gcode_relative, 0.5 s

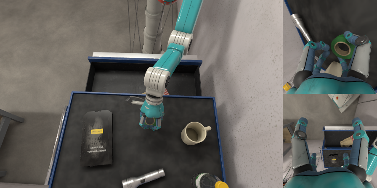R 418 6 460, 0 0 -100, 0 100 0, 126, tips 0 -73 123, 72 0 123, 0 72 123, -72 0 123. L 578 565 219, 42 33 -84, -3 -93 -38, 48, tips 0 52 123, 10 0 115, 0 -9 114, -42 0 123. Camera 697 661 880, -26 -31 -92, -74 67 -2

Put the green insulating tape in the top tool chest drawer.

T2 G91 G1 X-1.7 Y-2.4 Z3.4 A0.0 B0.0 C0.0 S36.9
T2 M100 (thumb) 0.0 3.5 1.0
T2 M100 (index) 2.7 0.0 1.3
T2 M100 (middle) 0.0 -3.0 1.4
T2 M100 (ring) -4.5 1.0 2.5
